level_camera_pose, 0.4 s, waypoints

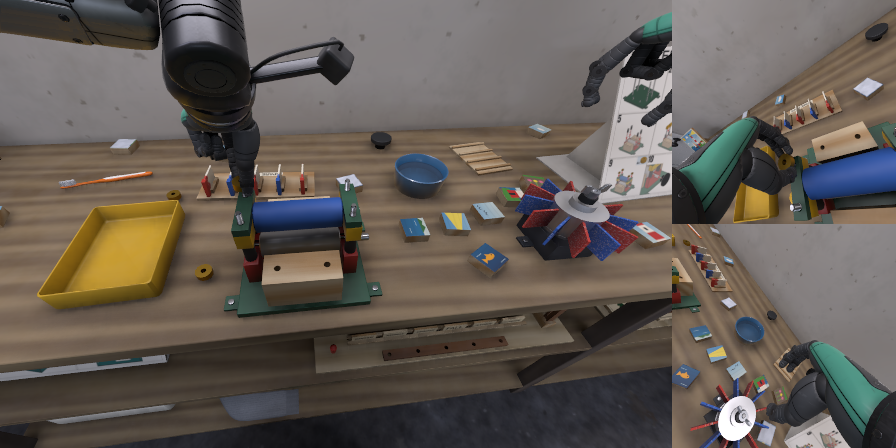R 400 150 387, 0 100 0, -53 0 85, 57, tips 15 11 125, 24 82 126, 6 83 126, -10 40 66, -21 40 59. L -122 233 315, -7 100 -1, 37 2 -93, 18, tips 15 -29 124, 24 -60 124, 6 -63 125, -10 -43 56, -22 -42 51. Base. Head -7 36. Camera 393, 1 71 70, 100 -2 0
R600537347500600500447500585057t500500500i500500500m500500500r500500500l500500500 L469558329493600499537502407018t500500500i500500500m500500500r500500500l500500500 B500500500 E500500

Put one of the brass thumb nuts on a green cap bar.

Rt500499500 L469560329493600499537502407003t500489497i500503499m500508496 E499500
